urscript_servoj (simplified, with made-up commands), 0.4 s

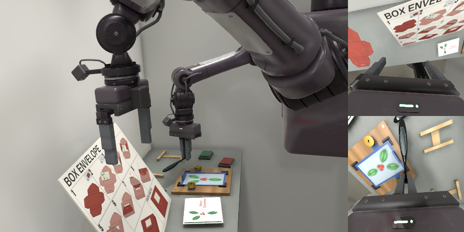R joints 89 49 -104 82 -74 3 47, 533 -295 78, 1 3 -100, 98 -22 0, 8. L joints 154 55 -134 124 -84 34 147, 384 268 311, -1 0 -100, 0 -100 0, 110. Torso joints 790. Base. Camera 24 788 511, 44 -87 -23, -90 -43 -8
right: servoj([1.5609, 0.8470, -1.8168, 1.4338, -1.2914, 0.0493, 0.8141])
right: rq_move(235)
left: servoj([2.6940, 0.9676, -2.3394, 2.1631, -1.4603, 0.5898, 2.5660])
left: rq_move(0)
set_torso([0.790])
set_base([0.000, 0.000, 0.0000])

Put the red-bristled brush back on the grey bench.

right: servoj([1.5605, 0.7900, -1.8265, 1.3004, -1.2821, 0.0610, 1.4327])
right: rq_move(255)
left: servoj([2.6923, 0.9686, -2.3399, 2.1649, -1.4587, 0.5875, 2.5678])
set_torso([0.791])
